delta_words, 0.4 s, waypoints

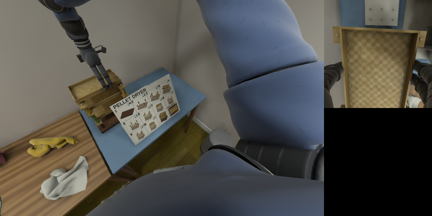R -346 398 509, -1 100 -1, 66 0 -75, 134, tips 0 -79 177, 15 77 178, -15 77 178. Base. Camera 1482, 0 80 60, 100 0 0

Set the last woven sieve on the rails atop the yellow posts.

R right 1 down 9 tipleft 1 close 15t500523503i500480503m500479503 B500500500
